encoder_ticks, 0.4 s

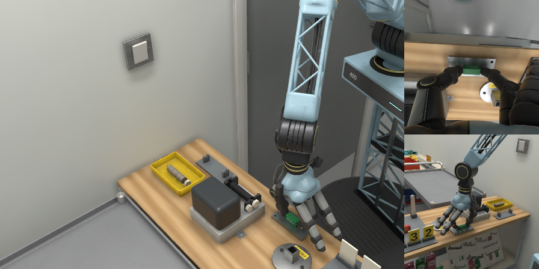R joints -12 40 21 111 -23 34 -59, 600 292 34, -1 1 -100, -29 96 1, 36, tips 0 -31 176, 30 121 160, 0 28 178, -30 119 162. Torso joints 525. Camera 1084 1014 975, -26 -75 -61, -93 37 -7
1914,2499,2283,3312,1787,2429,1376,36,0,-31,176,30,121,160,0,28,178,-30,119,162,525

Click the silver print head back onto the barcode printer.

1924,2481,2295,3312,1797,2448,1367,20,0,-22,174,30,107,170,0,15,175,-30,107,170,525
